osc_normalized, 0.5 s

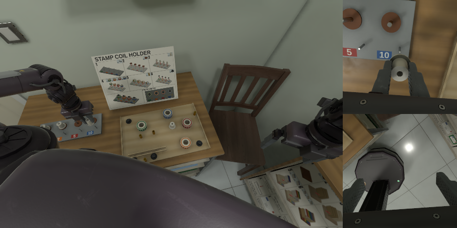R 372 -241 293, 0 0 -100, 0 -100 0, 110. L 287 532 108, 0 -1 -100, 58 -82 0, 24. Base. Head 22 58. Camera 118 28 725, 49 20 -85, 38 -93 0

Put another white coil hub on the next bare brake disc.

[0.000, 0.000, 0.000, 0.000, 0.000, 0.000, -1.00, -0.066, 0.625, -0.055, 0.000, 0.000, 0.000, 0.99, 0.000, 0.000, 0.000, 0.000, 0.000]
